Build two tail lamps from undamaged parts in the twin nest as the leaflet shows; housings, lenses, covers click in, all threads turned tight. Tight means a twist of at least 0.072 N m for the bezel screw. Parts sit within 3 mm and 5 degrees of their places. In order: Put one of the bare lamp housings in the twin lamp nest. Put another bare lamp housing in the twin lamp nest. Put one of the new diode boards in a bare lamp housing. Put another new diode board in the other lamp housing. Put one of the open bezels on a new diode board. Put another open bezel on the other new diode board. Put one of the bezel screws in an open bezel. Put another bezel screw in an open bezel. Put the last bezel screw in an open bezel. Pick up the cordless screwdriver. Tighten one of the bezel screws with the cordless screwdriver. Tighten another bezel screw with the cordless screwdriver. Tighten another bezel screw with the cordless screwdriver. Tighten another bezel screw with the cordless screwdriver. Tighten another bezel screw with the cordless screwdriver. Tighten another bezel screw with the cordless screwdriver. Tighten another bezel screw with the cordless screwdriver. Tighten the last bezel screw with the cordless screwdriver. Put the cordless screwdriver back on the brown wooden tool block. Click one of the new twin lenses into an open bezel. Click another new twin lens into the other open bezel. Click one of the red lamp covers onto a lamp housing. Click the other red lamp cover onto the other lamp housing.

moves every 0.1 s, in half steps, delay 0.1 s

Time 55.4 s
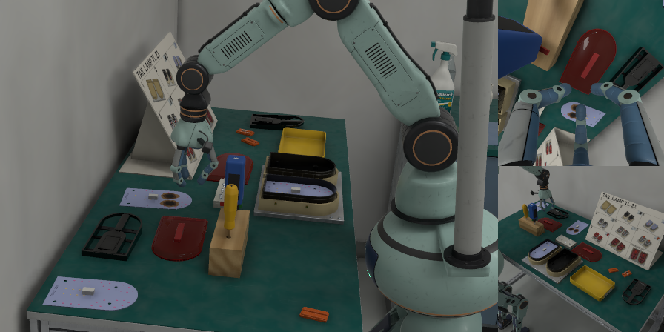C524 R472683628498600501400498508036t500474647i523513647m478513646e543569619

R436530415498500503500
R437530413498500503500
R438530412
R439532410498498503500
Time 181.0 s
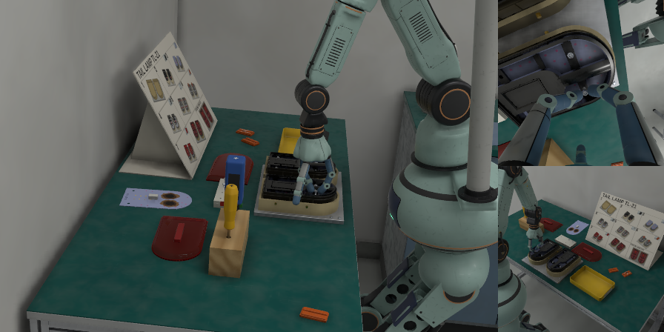C524 R553703670511599499556493417076t500495645i518510647m402556627e580561679

R499502497
R498504499
hold
R500502500
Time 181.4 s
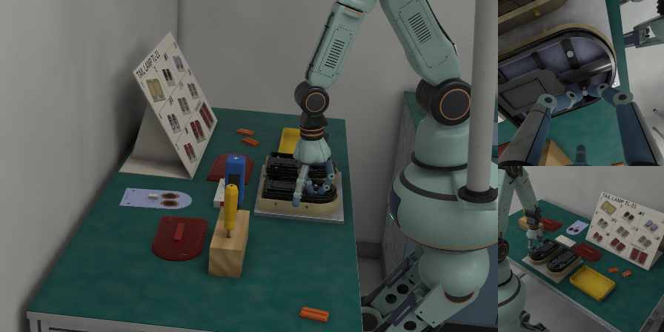C524 R552704670511599499556493417076t500495645i518510647m402556627e580562679

R502504501
hold
hold
hold
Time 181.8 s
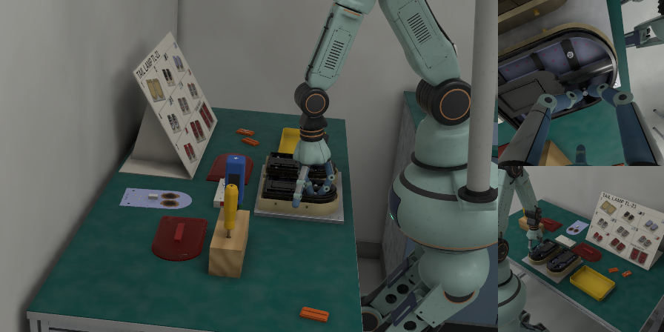C524 R553704670511599499556493417076t500495645i518510647m402556627e579562679

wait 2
R500502500
R500504500
R500506500
hold
R500502500
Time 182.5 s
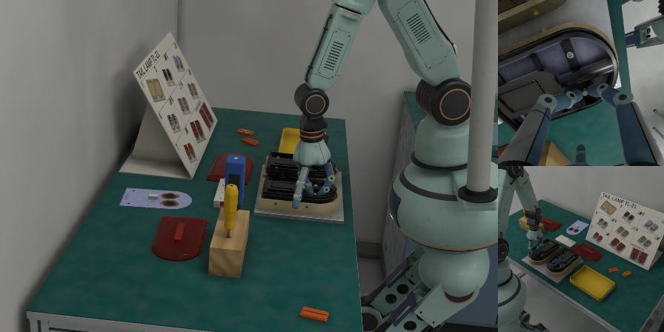C524 R553705670511599499556493417076t500495645i518510647m402556627e579563679

hold
hold
hold
hold
